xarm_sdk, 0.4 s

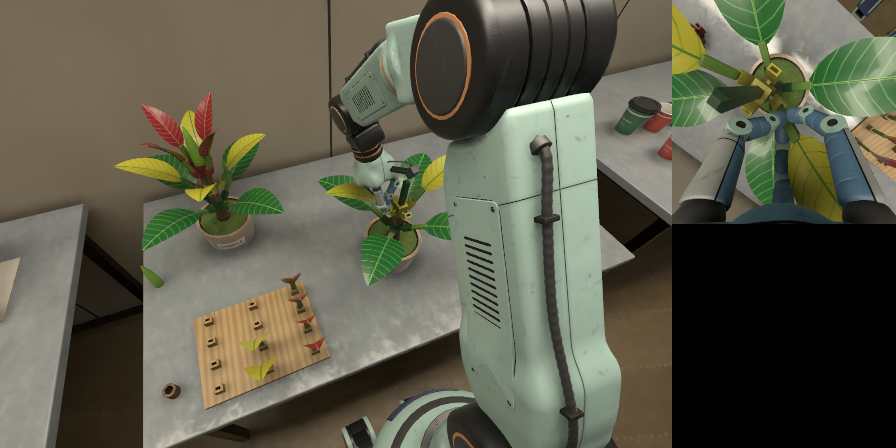R 458 -89 255, -16 -28 -95, -17 95 -25, 3, tips 0 -4 144, 10 6 145, -12 4 145. Base. Head -20 53. Camera 41 185 811, 57 -21 -80, -34 -94 0
arm.set_servo_cartesian([458.3, -89.1, 254.9, -165.2, -11.5, -172.8])
arm.set_gripper_position(20)
arm.move_thumb(0.0, -4.3, 144.3)
arm.move_index(10.5, 5.6, 145.5)
arm.move_middle(-12.0, 4.2, 145.4)
base.move(0.0, 0.0, 0.0)
head.move(-20.1, 52.8)

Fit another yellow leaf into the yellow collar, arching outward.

arm.set_servo_cartesian([458.8, -95.9, 247.1, -169.1, -16.9, -165.8])
arm.set_gripper_position(0)
arm.move_thumb(0.0, 0.3, 142.0)
arm.move_index(-1.5, -1.0, 138.7)
arm.move_middle(-0.2, 1.6, 139.3)
base.move(-0.1, 0.1, 0.0)
